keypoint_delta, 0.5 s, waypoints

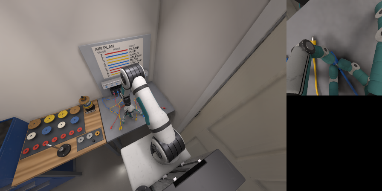R -111 871 454, 19 92 -36, -43 40 81, 12, tips 0 -12 130, 99 -32 139, 10 11 132, -10 11 132, -100 -32 140. Base. Camera 880, 0 77 64, 100 0 0

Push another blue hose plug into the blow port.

R500470500498501504502497497t500500501i495502503m497499498r503499498l505501502 B500500500
